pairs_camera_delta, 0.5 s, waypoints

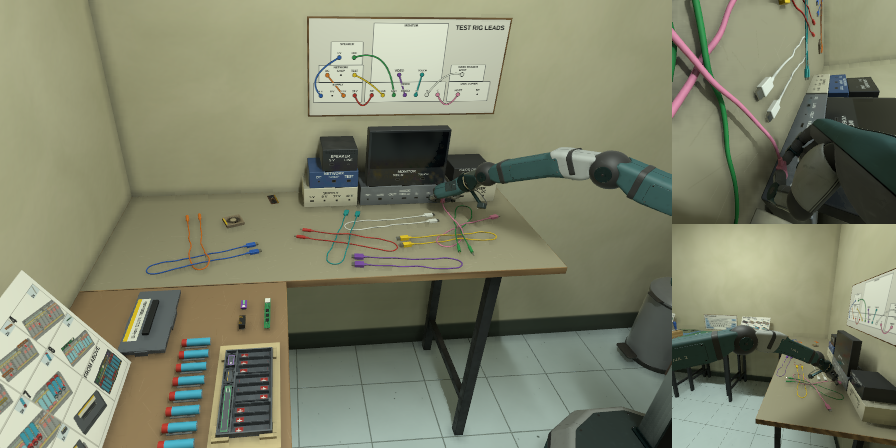R 377 -83 1695, 7 29 95, -100 -2 8, 4, tips 18 33 107, 18 59 108, 6 45 63. Base. Camera 1633, 2 -86 -51

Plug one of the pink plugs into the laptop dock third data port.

position x=-2 y=+3 z=+5 rotation rx=+0.1 ry=+0.0 rz=+0.5 grip=-4 thumb thumb_x=+2 thumb_y=+17 thumb_z=-10 index index_x=+4 index_y=-17 index_z=-11 middle middle_x=+0 middle_y=+0 middle_z=+0 | base forward=+0 left=+0 turn_left=+0.0
